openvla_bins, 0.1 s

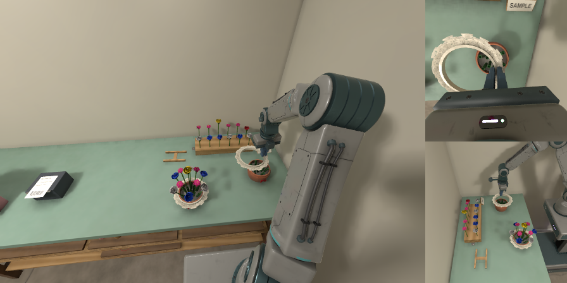R 247 58 797, 8 70 71, 98 -20 9, 4. Base. Camera 737, 0 -75 -67

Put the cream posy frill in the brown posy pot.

140 136 135 127 125 126 0 128 128 128
